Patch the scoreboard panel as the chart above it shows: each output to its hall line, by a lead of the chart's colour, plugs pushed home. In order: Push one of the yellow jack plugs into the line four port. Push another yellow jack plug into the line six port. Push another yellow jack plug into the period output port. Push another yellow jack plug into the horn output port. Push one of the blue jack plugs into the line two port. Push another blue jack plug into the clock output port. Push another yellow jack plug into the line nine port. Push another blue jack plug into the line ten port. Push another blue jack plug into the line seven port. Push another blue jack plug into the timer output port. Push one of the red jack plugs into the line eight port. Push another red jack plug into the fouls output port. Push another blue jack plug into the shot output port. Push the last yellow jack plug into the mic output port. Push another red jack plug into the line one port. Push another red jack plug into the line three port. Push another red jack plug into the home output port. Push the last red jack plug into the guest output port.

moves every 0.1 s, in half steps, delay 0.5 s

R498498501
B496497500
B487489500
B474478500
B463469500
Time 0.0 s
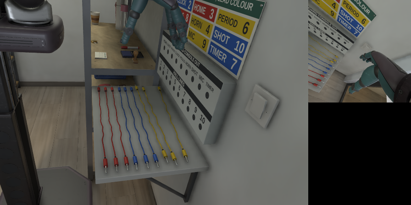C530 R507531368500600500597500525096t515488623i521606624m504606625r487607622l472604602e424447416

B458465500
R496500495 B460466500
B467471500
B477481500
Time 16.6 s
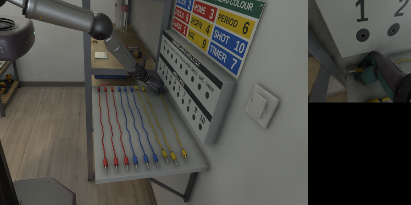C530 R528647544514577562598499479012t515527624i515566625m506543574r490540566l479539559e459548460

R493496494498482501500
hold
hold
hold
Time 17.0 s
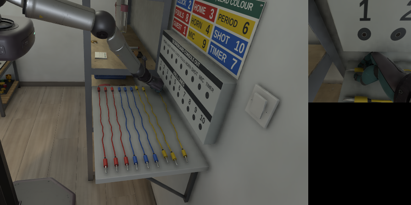C530 R525647542497581558600499506012t516527624i515566625m506543574r490540566l479539559e462546455

hold
R499498498t499505500i500495500
R499500498
Rt500505500i501494500
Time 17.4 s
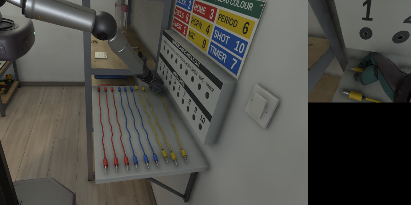C530 R524647541490582556599500517012t515527624i515566625m506543574r490540566l479539559e463547452

Rt500504500i501494500
Rt500504500i501494500
Rt500501499i500498499
Rt501513496i502487495m500500498r500501499l500500499
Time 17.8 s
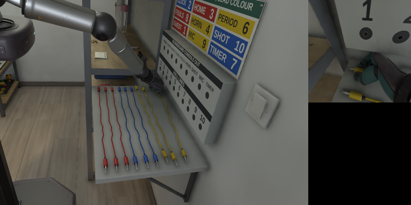C530 R524647541491582557599500517009t515529624i515564626m506543574r490540566l479539559e463547452

Rt502525490i504476489m500500497r500500497l500500497
Rt502525490i504477489m500500497l501500497
R497498497t501522492i503480492m500500497r500500497
R484492493t500515495i501486495m500500497r500500497l501501498
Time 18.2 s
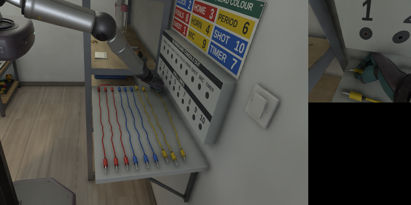C530 R524647541491582557599500516004t516532625i516559626m506543574r490540566l479539559e463547452

R468484489m500500497r500500497l501501498
R447474480501504502500t501514495m500500497r500500497l500500498
R432462475501508504500m500500497r500500497l500500498e525448454
R424454470502516506500m500500497l500500498
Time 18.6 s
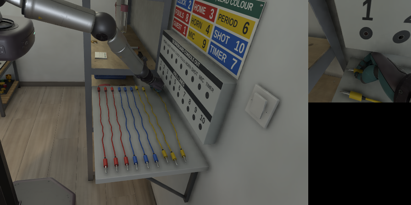C530 R524647541490582557599500516001t516534624i517557625m506543571r490540563l479539557e463547452

R422448466506524509500t502518494i503482493m500500497r500501498l500501498
R430442465506532510500t503521492i504479491m500500497
R441436465507538512500t503524490i504476489m500501498r499501499l500501499
R450434466508542514500t503528488i505474487m500501498r499501499l500501499
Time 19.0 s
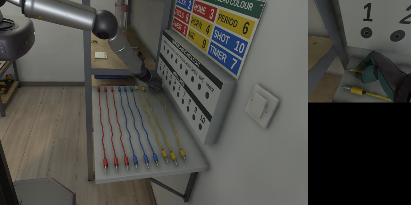C530 R518645540491582557599500515002t515534624i516558625m506544568r491540560l479540554e466541447

R455432466508544516500t504530486i505471484
R457432467508546516500t505531486i505469483r500501499
R460432468508546516500r500502499
R467436466508548516500i505470484
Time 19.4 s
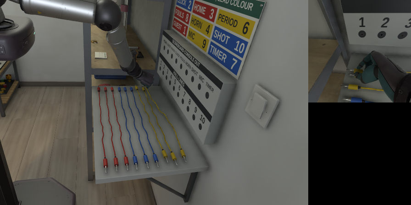C530 R506636534496580560600505501001t515534624i516557625m506544564r491541557l479541552e469531440

R481442462508548514500e501468480
R501450454508548514500e502476471
R521456449508546514500
R535464441510546513500
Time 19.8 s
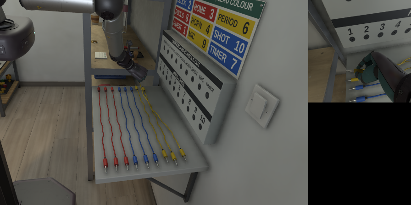C530 R498623529506577564595515473001t515534624i516557625m506545563r490542556l478541551e470521437

R544468438510546513500t504525490i504477489
R549474434510548513500t503517494i502485494m500501499r500501499l500501499
R552478430508548514500t503514495i502487495
R553482428508548514500
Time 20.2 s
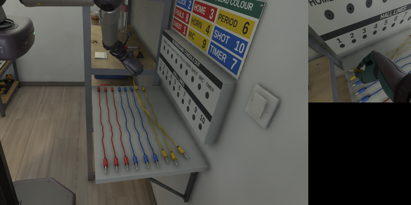C530 R497615523516575564584523452001t515535624i517557625m506545563r490543556l478541551e470516433

R553486426507548512500e500504457
R554494425509546512500e501510463
R556504429507544512500e501516470
R556512440506538510500e501516480
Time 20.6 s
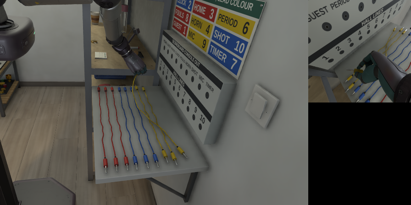C530 R505610513528573562566532432002t516534624i516557625m506545562r490544556l478542550e470514426

R552518452506532509500e502524489
R541518467504524505500e502524493
R531514479503516503500
R517508489501510502500t500514496m500499501r500499500l500499501
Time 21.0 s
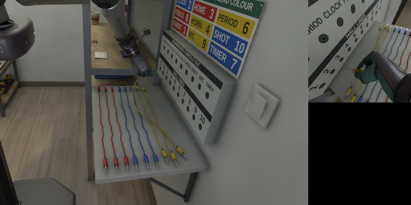C530 R515609500539573556543540419002t517534624i516558625m506546562r490544555l478542550e470514420

hold
R501500497
hold
hold
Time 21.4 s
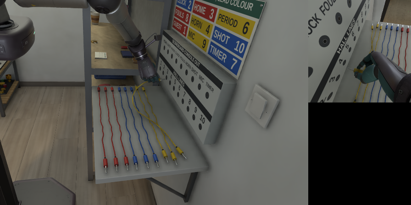C530 R524612492545573551525544414002t517534624i516558625m506546562r490544555l478542550e470518418

hold
R504498500499504503500
R509496501498508507500
R514496503498508507500
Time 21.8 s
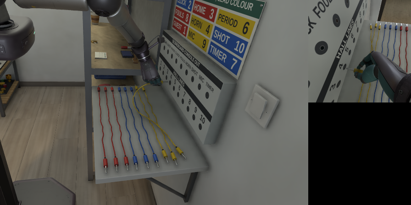C530 R525613492546574550522545413002t516534624i516558625m506545563r490543555l478542551e470519418

R516498502500506506500
R516498502499504503500
R513498501
hold
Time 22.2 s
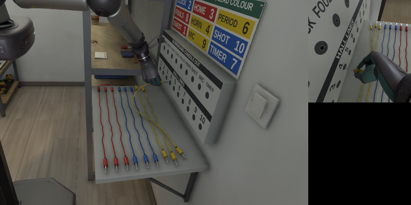C530 R526613492546574549521544413002t516534624i516558625m506545563r490543555l478542551e470519419

hold
hold
hold
R504498499
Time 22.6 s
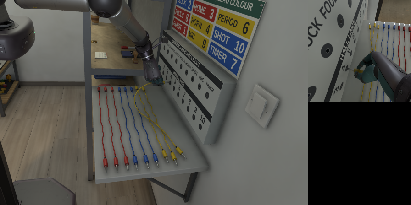C530 R529613492545576547516544412002t516534624i516558625m506545563r490543555l478542551e470520421

R509498501
R516498502t499515495
R517498504
R520498503t501516494i503484494
R521498505t504519493i504481492
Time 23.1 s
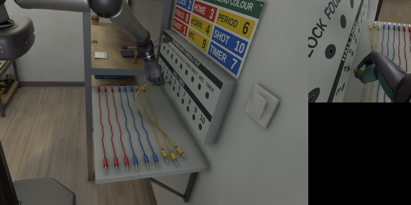C530 R530613492545576546516544412002t516534624i516558625m506545563r490543555l478542551e470520422

R519498503t506521492i504479491
R515502505t504515494i501485493r500500501l501500500
Rt502509497i499492496m500500501l501500501
Rt503504499i500497499m500500503r500499503l501499502
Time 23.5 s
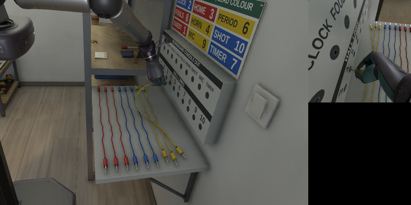C530 R532612493545576546516544412000t512536623i516556625m506545563r490543555l478542551e470521423

Rt502493503i499504503m500499511r500497510l501498509
Rt502501500i500501500r500498508l501498507
Rt501505499i500497499m500499505r500499504l500499504
Rm500500499l500500499
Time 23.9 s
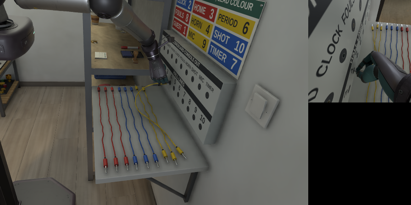C530 R535612494545576547516544412000t513541622i518550623m506545563r490543556l478542551e470521424

Rt500505499r500500498
Rt499502500i500498500r500500499
R499498498t500501500i500499500m500500501r500500501l500500501
R500498500t500499500i500501500
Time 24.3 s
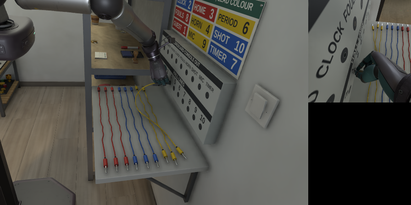C530 R535612494545576546516544412000t516540623i517551624m507543573r490540564l479539558e470522424

Rt500496500i500504500r500500501
R500500500t499494500i499506500
Rt499489500i498513500m500500501r500500501l500500501
Rt499492501i498513501m500500502
Rt500494501i499508501
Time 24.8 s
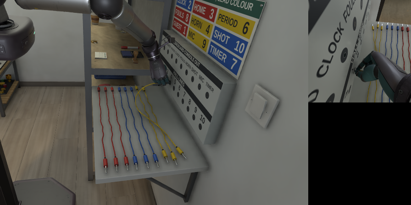C530 R535612494545576546516544412000t516540623i517551624m507543572r490540564l479539558e470522424

Rt500497501r500500501
hold
Ri500501500
hold
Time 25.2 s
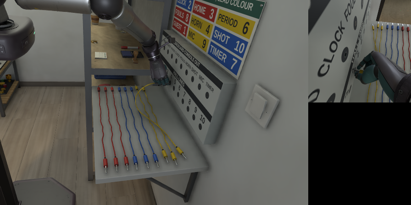C530 R535613494545576546516544412008t515530624i515563624m507544573r490540565l478539559e470522425

hold
R492498497
R485498495
R478498494
R476500494
R474500493
R474500493
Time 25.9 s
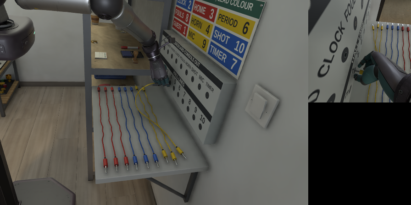C530 R536612494545576546516544412013t515527625i515566625m507544574r490540566l478539559e470522425

R478500494
R483500494
hold
hold
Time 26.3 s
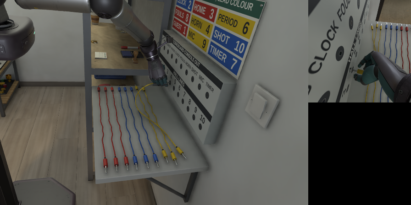C530 R532613493545576547517544412013t515527625i515566625m507544574r490540566l478539559e470521423

hold
R497498499
hold
hold
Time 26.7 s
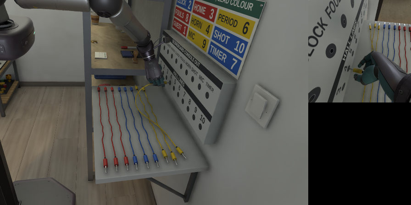C530 R529613493545576546516544412013t515527625i515566625m507544574r490540566l478539559e470520422

hold
hold
R497498499
hold
hold
R498500501499496496500
R499500503494490491500
R501500502494490491500
R501498502495492493500
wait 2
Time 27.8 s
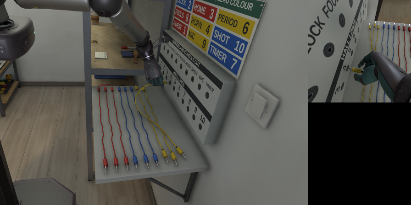C530 R529613493545576546516544412013t515527625i515566625m507544574r490540566l478539559e470520422

hold
Rt500506500i500496500
hold
Rt500506500i500496500
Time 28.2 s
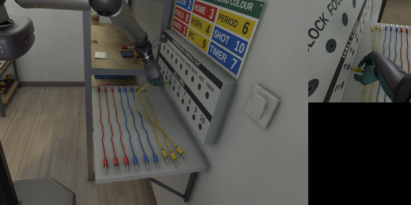C530 R529613493546575547523540411013t515527625i515566625m507544574r490540566l478539559e470519423

Rt500505500i501496500
Rt500505500i501496500
Rt500505500i500501500
Rt500506498i500494498
Rt502518493i503481493m500500497r500500498l501500498
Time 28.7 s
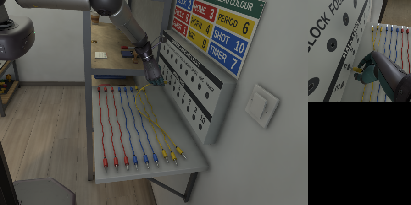C530 R529613493546575547523540411006t515532625i515563625m507544574r490540566l478539559e470519423

R499500498t503528486i505469486r500500497
Rt504531484i506468484m500500497l501500497
Rm500500497r500500497
Ri505468484m500500497r500500497l500500498
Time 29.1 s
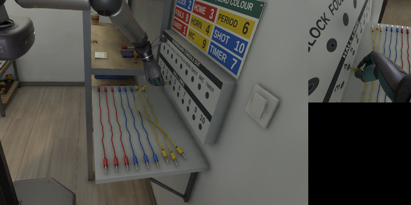C530 R529613493546575547523540411002t515536625i515563625m507544574r490540566l478539559e470519423

Rm500500497r500500497l500500498
Rm500500497r500500497l500501498
hold
Rt504530485m500500497r500501497l500501498
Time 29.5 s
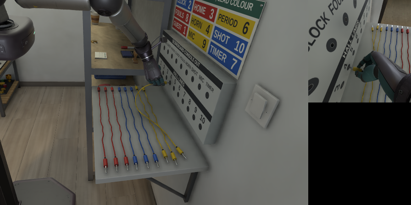C530 R529613493546575546523540411000t516538624i517561625m507544571r490540563l479539557e470519423

hold
Rm500500497l500501498
Rm500501498r499501499
hold
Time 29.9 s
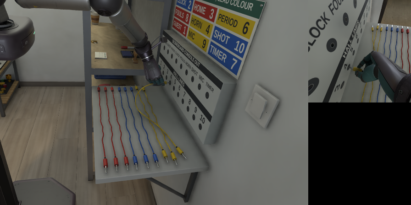C530 R529613493546575546523540411000t515538624i516561625m507544567r491540560l479540554e470519423

hold
R504498500r500502499
R509498501
R514498503
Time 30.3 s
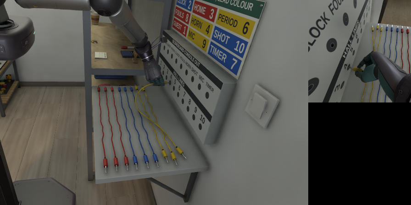C530 R529613493546575546523540411000t516538624i516561625m507545563r490541557l478541552e470519423

R519498503
R521498505501500497500
R519498505
R519496503
R519498503
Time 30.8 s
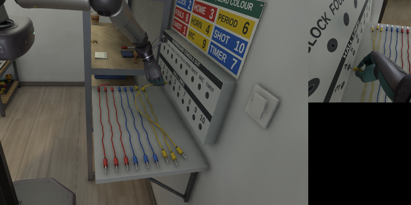C530 R530613493546576546523540411000t515538624i515561625m507545563r490543556l478541551e470519424

R517498504
hold
Rt508529486
hold
